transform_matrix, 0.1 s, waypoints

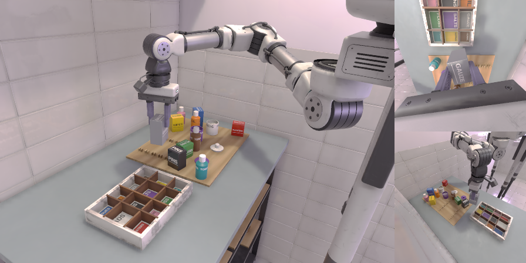R 679 151 213, 0 -1 -100, 92 39 -1, 39. Base. Camera 140 711 562, 52 -74 -44, -80 -60 6
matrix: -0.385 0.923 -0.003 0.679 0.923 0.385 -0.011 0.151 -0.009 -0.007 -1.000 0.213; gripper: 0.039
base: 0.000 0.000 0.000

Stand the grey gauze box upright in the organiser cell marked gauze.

matrix: -0.336 0.942 0.005 0.681 0.942 0.336 -0.004 0.222 -0.005 0.003 -1.000 0.186; gripper: 0.029
